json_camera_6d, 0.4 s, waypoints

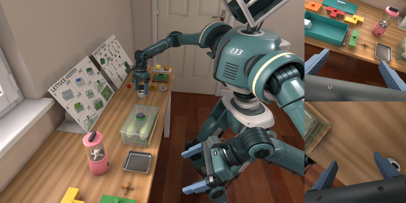R -66 -67 1239, -2 91 42, -66 -32 68, 80. L 102 202 597, -75 49 44, 9 -59 80, 110. Base. Camera 761, -2 -82 -57
{"right": {"position": [-0.066, -0.067, 1.239], "rotation": [-0.749, 0.263, -0.608, -0.662, -0.323, 0.676], "gripper": 0.080}, "left": {"position": [0.102, 0.202, 0.597], "rotation": [-0.650, -0.647, -0.398, 0.093, -0.588, 0.804], "gripper": 0.110}, "base": [0.000, 0.000, 0.000]}

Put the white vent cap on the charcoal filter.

{"right": {"position": [-0.070, -0.106, 1.349], "rotation": [-0.850, 0.316, -0.421, -0.526, -0.470, 0.709], "gripper": 0.080}, "left": {"position": [0.102, 0.202, 0.597], "rotation": [-0.650, -0.647, -0.398, 0.093, -0.587, 0.804], "gripper": 0.110}, "base": [0.000, 0.000, 0.000]}
